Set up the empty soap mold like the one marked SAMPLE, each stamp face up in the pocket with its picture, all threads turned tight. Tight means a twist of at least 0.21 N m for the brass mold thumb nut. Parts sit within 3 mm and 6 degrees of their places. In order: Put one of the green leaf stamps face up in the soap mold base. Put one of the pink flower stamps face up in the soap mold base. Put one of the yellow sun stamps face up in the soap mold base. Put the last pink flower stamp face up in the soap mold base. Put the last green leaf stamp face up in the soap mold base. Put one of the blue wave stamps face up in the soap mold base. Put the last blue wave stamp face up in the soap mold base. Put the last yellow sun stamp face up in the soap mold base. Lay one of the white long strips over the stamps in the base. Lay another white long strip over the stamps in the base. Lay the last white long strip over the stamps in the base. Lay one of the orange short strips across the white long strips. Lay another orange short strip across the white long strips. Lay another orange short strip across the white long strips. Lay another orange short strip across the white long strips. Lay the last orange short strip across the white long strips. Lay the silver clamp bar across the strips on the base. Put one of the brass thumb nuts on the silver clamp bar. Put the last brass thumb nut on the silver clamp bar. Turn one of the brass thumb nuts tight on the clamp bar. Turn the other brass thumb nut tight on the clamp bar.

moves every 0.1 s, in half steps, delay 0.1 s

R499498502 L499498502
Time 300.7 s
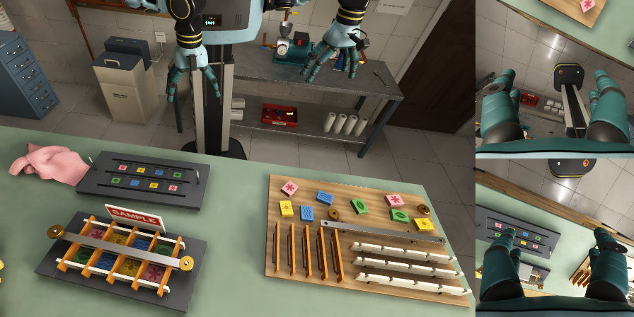C549 R476597400500600500597500526112t519434631i519566631m481566631r481434631e406537430 L570581408500600500403500474112t519566631i519434631m481434631r481566631e599539478

B501500497
B503502490
B506504479
B510505469
B513506459
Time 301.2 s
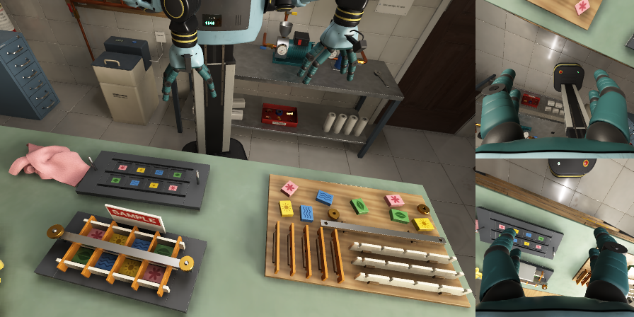C549 R473597399500600500598500522112t519434631i519566631m481566631r481434631e404537431 L566580404500600500402500478112t519566631i519434631m481434631r481566631e598539474

B516508450
B518509441
B521509434
B523510428
R499500502 B524511423
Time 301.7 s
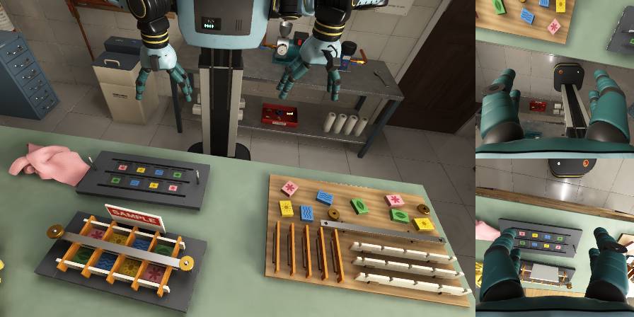C549 R455597396500600500600500501112t519434631i519566631m481566631r481434631e395537441 L547581381500600500400500498112t519566631i519434631m481434631r481566631e594539445

B525512420
B526512418
B526512417
B525511418
B525511421
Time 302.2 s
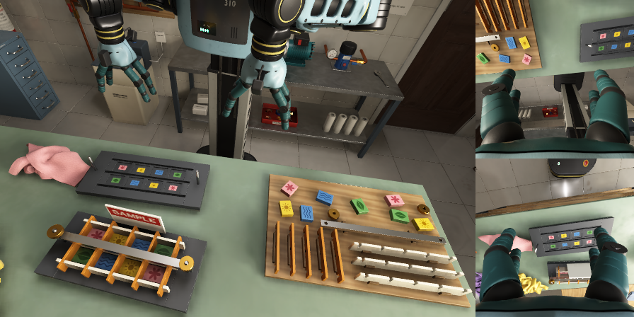C549 R429597399500600500596500472112t519434631i519566631m481566631r481434631e385537459 L513581357500600500404500528112t519566631i519434631m481434631r481566631e576539406

B524511424
B522510429
B520509435
B518509443
B515508451
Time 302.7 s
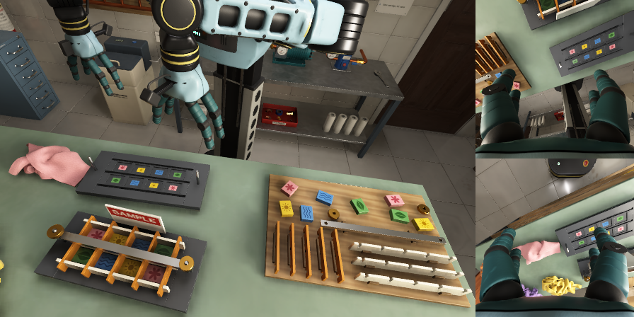C549 R407597407500600500585500448112t519434631i519566631m481566631r481434631e380537478 L478581345500600500414500552112t519566631i519434631m481434631r481566631e551539375

B512506461
B509504471
B506503481
B503502491
hold
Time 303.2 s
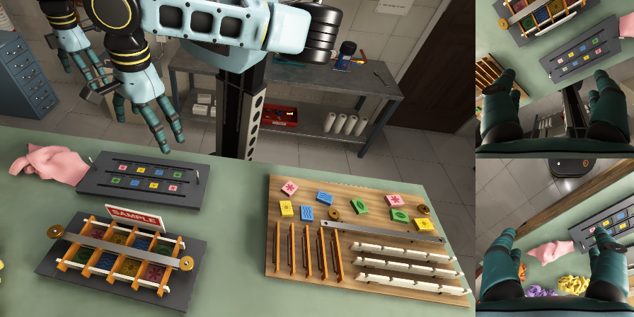C549 R399597413500600500579500439112t519434631i519566631m481566631r481434631e380537487 L461581343500600500421500561112t519566631i519434631m481434631r481566631e535539363

hold
L502500501
hold
hold
R494482512 L523506503500496500500t500489500i500511500m500511500r500489500
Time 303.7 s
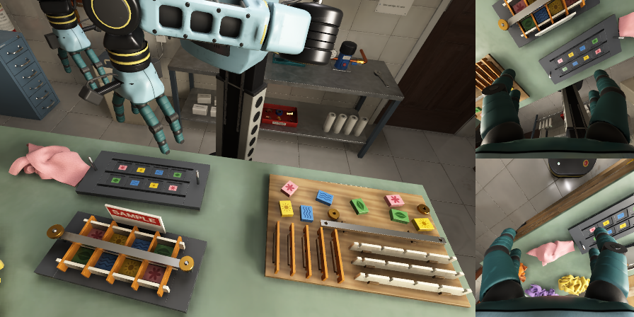C549 R399597413500600500579500439112t519434631i519566631m481566631r481434631e380537487 L462581343500600500421500561112t519566631i519434631m481434631r481566631e535539362

R486466526 L550512503500492500500t500488500i500512500m500512500r500488500
R471456550 L585522505500486500500t500489500i500511500m500511500r500489500
R455458572 L612530505500480500500t500489500i500511500m500511500r500489500
R444466587 L637540505500476500500t500489500i500511500m500511500r500489500
R436476595 L653546505500472500500t500489500i500511500m500511500r500489500
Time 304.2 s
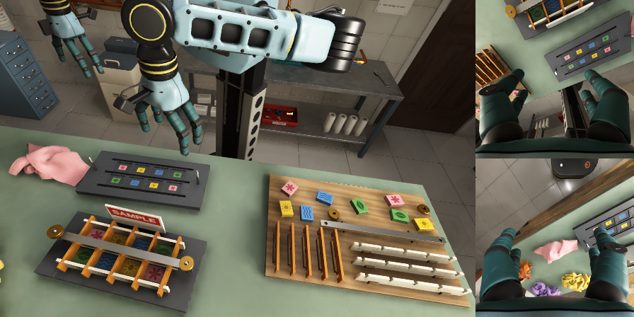C549 R394591420500600500579500439112t519434631i519566631m481566631r481434631e379537494 L475584343499600500416500555084t519550631i519449632m481449632r481551631e546542362

R435486599 L663552505502472500500t500489500i500511500m500511500r500489500
R433494600 L668554506501470498500t500491500i500511500m500511500r500489500
R433502602 L670556506501470498500t500494499i500509499m500509499r500491499
R433510600 L668556506501470498500t500497500i500503500m500503500r500497500
R433520600 L668558506501470498500t500493499i500510499m500510499r500490499
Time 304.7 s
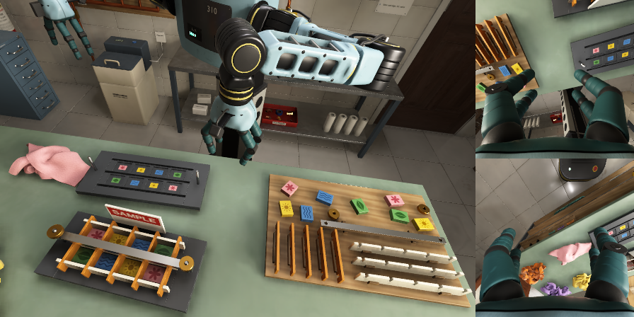C549 R381589439501600499579499439112t519434631i519566631m481566631r481434631e378545514 L507595343499600499407499537055t519536631i519464631m481464631r481536631e574554370

R438532595 L668560506501470498500t500499500i500501500m500501500r500499500
R450540577 L668560506501470498500t500501500e581582608
R464544556 L666562506501470498500e570572615
R481534531 L665564505501470498500e558550616
R491520516 L665568505501470496500e550522616
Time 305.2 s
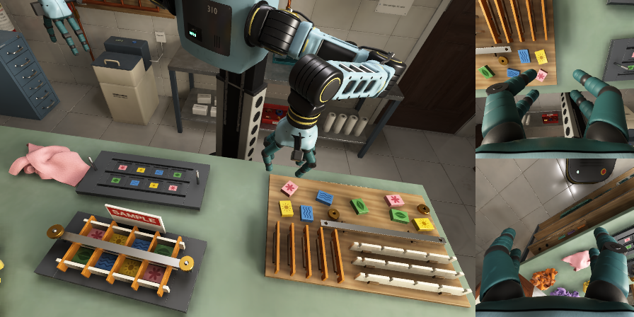C549 R370595455501600499579499439112t519434631i519566631m481566631r481434631e381556528 L539607344498600500402498518052t519535631i519466631m481466631r481534631e594571391

L667566504501470496500e543500613
L668568506499472496500e529498600
L668570506499472496500e521504590
L663574505499472496500
L661580505499472496500
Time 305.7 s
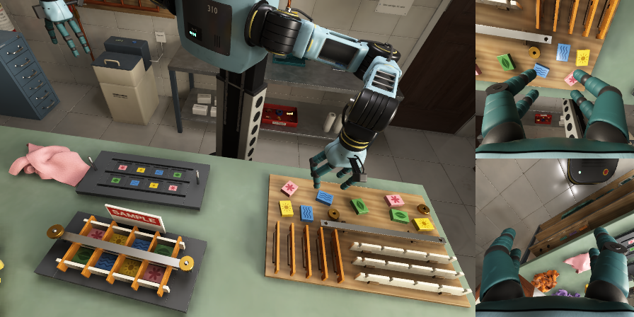C549 R370597456500600500579500439112t519434631i519566631m481566631r481434631e381557530 L571620344499600500400499498053t519535631i519465631m481465631r481535631e602574412

L655584505500472498500e504510544
L641588506500476498500e501512531
L620588505500478498500e499514515
L590582506499484496500e498514509
L561570504
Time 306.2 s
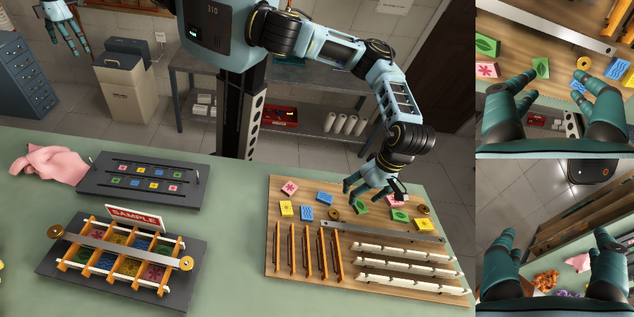C549 R370597456500600500579500439112t519434631i519566631m481566631r481434631e381557530 L599637345498600501402499481053t519535631i519465631m481465631r481535631e603576420

L533546502
hold
L506508501498498499500
hold
hold
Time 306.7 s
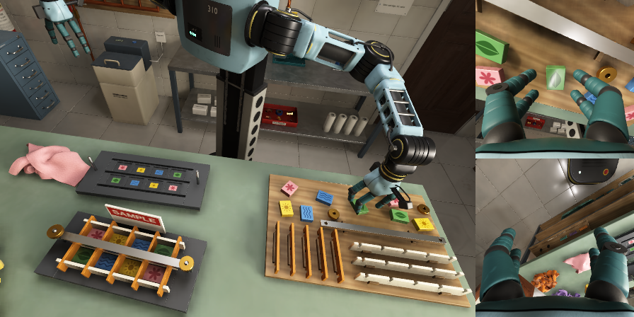C549 R370597456500600500579500439112t519434631i519566631m481566631r481434631e381558530 L604645345500600500403500478053t519535631i519465631m481465631r481535631e602577420

hold
hold
hold
R499498502
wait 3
R500500502 L497516505500502500500t500495500i500505500m500505500r500495500
L496530507500504500500
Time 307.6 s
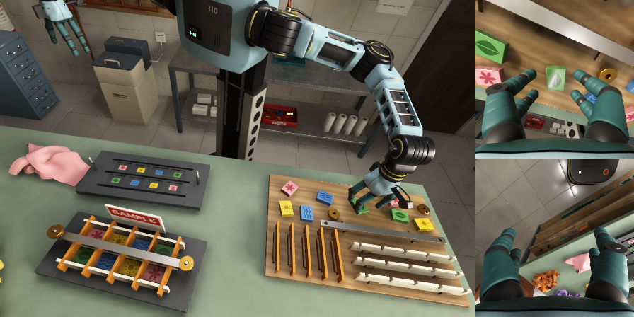C549 R370597456500600500579500439112t519434631i519566631m481566631r481434631e381557530 L604645345500600500403500477053t519535631i519465631m481465631r481535631e602577420

L496536507t500495500i500505500m500505500r500495500
L497530505t500495500i500505500m500505500r500495500
L499520504t500495500i500505500m500505500r500495500
Lt500495500i500505500m500505500r500495500
Lt500495500i500505500m500505500r500495500
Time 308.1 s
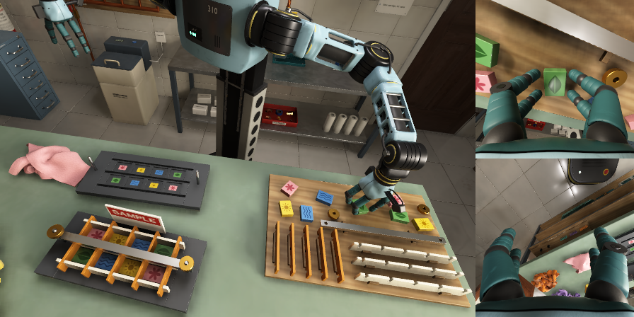C549 R370597456500600500579500439112t519434631i519566631m481566631r481434631e381557530 L604651346500600500402500479039t519527631i519472631m481472631r481528631e602578420

Lt500495500i500505500m500505500r500495500
L500498502t500495500i500505500m500505500r500495500
L499494502t500499500i500502500m500501500r500499500
L492478502t500495499i500508498m500508498r500493498
L478458503500496500500t500491497i500515496m500514496r500487496e502496508
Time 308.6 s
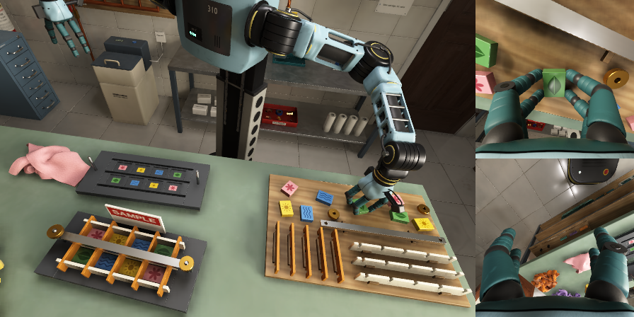C549 R370597456500600500579500439112t519434631i519566631m481566631r481434631e381557530 L604651346500600500402500479031t519523632i519476632m481476632r481524631e602578420

L442446505500490500500t500488496i500518494m500518494r500483494e501500512
L403444508500482500500t500489496
L365448511500474500500
L341452515500468500500e498500482
L325456516500466502500e496500466
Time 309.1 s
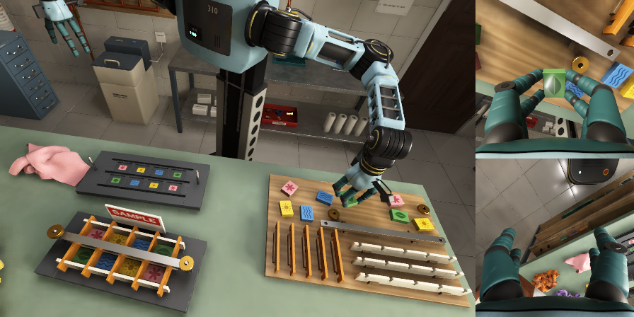C549 R370597456500600500579500439112t519434631i519566631m481566631r481434631e381557530 L588641347501600500405500469028t519522631i519477631m481477631r481522631e603577421

L319460518500464502500e494500448
L317464518500464502500e489496427
L317466518502464501500e482490406
L315470518502464501500e471482386
L315472517500464502500e455468367
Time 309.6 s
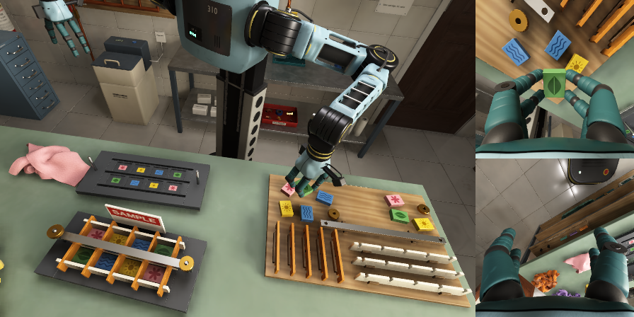C549 R370597456500600500579500439112t519434631i519566631m481566631r481434631e381558530 L553634350501600500415501447028t519522631i519477631m481477631r481522631e601576411

L315474518500464502500e441458360
L315476518500464502500
L315478518500464502500
L315480518500464502500
L313484519500464502500
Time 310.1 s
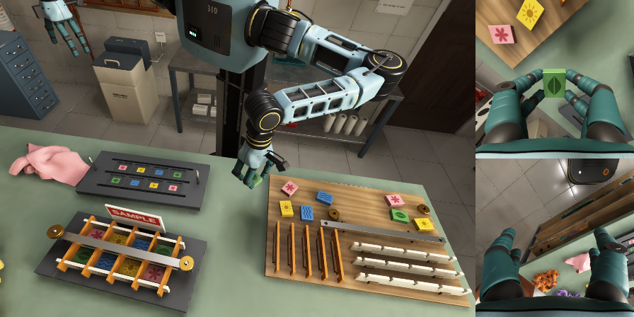C549 R370597456500600500579500439112t519434631i519566631m481566631r481434631e381557530 L516629352501600500430501428028t519522631i519477631m481477631r481522631e589567383

L313486519500462502500
L311490519500462502500
L311492519499462504500
L310496522499464504500e313470455
L310500522499464504500e314480476
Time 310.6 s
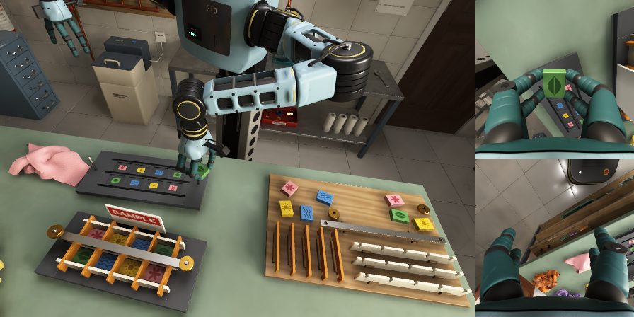C549 R369597456500600500579500439112t519434631i519566631m481566631r481434631e381557530 L479627355502600500450501413028t519522631i519477631m481477631r481522631e556555362

L311504519499464504500
L311512519499464504500
L313522519499464504500
L319534518499464504500
L340550517499468504500
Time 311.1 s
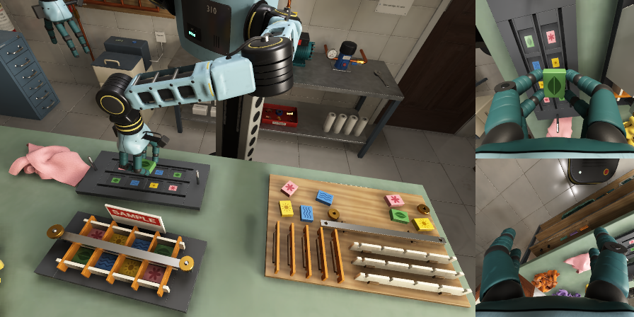C549 R369597456500600500579500439112t519434631i519566631m481566631r481434631e381558530 L442629359502600501473502404028t519522631i519477631m481477631r481522631e519554360

L366564515497474505500
L408572511497482505500
L446570506
L476550504497494503500
L490528502
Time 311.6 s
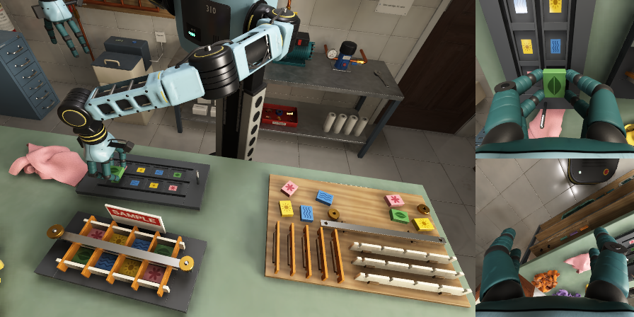C549 R369597456500600500579500439112t519434631i519566631m481566631r481434631e381558530 L420642361501600501487501401028t519522631i519477631m481477631r481522631e494565371

L499512502499498502500
hold
L502500500
hold
L503502497494500499500
L505506497486500495500
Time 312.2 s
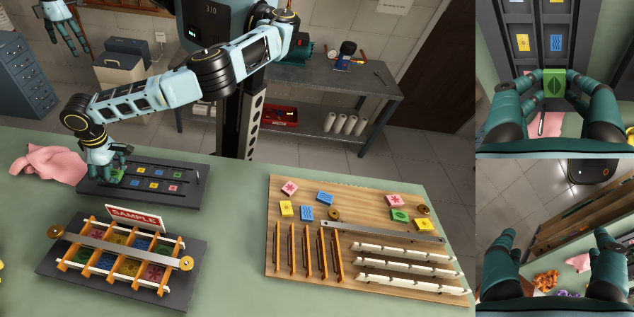C549 R369597456500600500579500439112t519434631i519566631m481566631r481434631e381558530 L419644361500600501488501401028t519522631i519477631m481477631r481522631e492567373

L505512497482500494500
L504516499
L502514501
L503510503
L501504504
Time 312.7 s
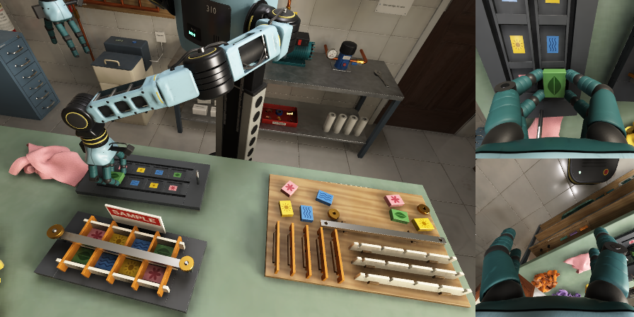C549 R369597456500600500579500439112t519434631i519566631m481566631r481434631e381558530 L420647361503600493488493401028t519522631i519477631m481477631r481522631e491567374

L499502504
L501500504502500501500
L502502501510500506500
L506504499514500507500
L507504496514500509500
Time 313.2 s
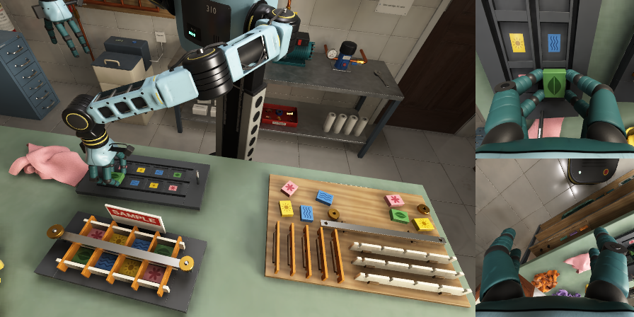C549 R369597456500600500579500439112t519434631i519566631m481566631r481434631e381558530 L419647361502600494488494401028t519522631i519477631m481477631r481522631e490568374

L505504497
hold
L504500499502500501500
hold
hold
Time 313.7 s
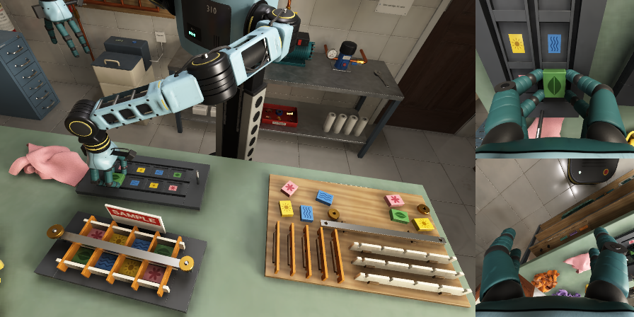C549 R369597456500600500579500439112t519434631i519566631m481566631r481434631e381558530 L419648361499600500488500401028t519522631i519477631m481477631r481522631e492569373

hold
Lt500493498i500513496m500513496r500489497
L502498501t500498499i500505499m500505499r500496499
L502496501t500501500i500499500m500499500r500501500
L502492501t500503500i500497500m500497500r500503500
L504484501t500504500i500495500m500495500r500505500
L504472501t500512500i500488500m500488500r500513500
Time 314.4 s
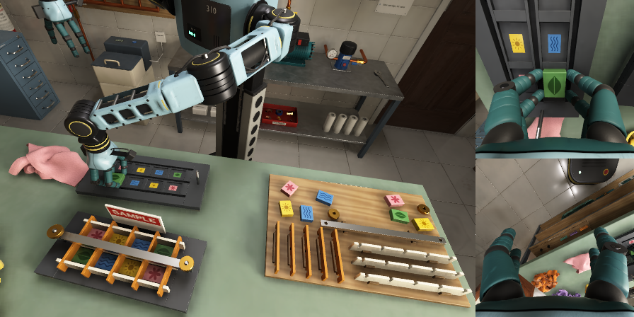C549 R369597456500600500579500439112t519434631i519566631m481566631r481434631e381558530 L419648361499600500488500401032t519524631i519475631m481475631r481524631e493569373

L511456502i500490500m500490500r500510500
L521446501500496500500t500507500
L553442500500490500500i500498499
L590444498502482500500
L629452497502476500500e620438443
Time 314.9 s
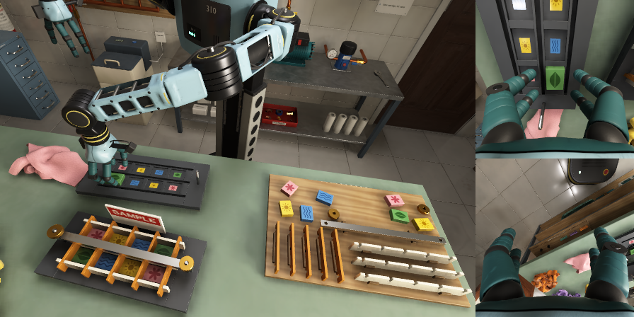C549 R369597456500600500579500439112t519434631i519566631m481566631r481434631e381558530 L422640361498600500490500400054t519535631i519465631m481465631r481535631e497564369

L654462499502470500500e642442448
L668472500501468498500
L673478503501466498500
L675484502503466497500
L675490502503464497500
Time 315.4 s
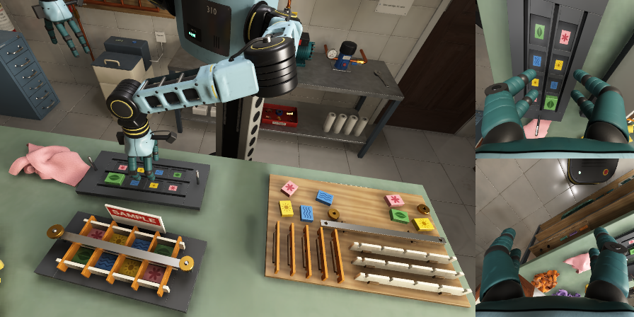C549 R369597456500600500579500439112t519434631i519566631m481566631r481434631e381558530 L450633360498600499509499400053t519535631i519465631m481465631r481535631e524553359

L675494500503464497500
L675496500501464498500
L675500502501466498500
L675504502501466498500
L675508502503466495500
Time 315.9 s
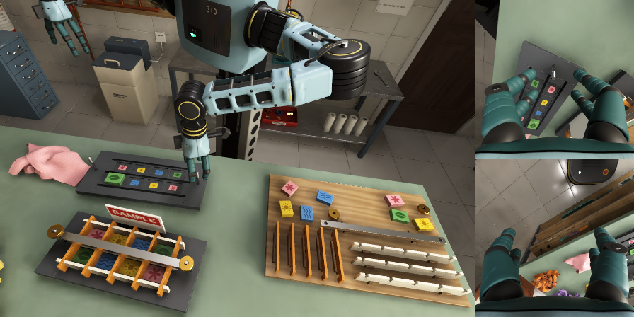C549 R369597456500600500579500439112t519434631i519566631m481566631r481434631e381558530 L484631359497600499533500405053t519535631i519465631m481465631r481535631e559555363

L673510501503464495500
L673514501501464496500
L673518503501464496500
L673524503501466496500
L671530503501466496500
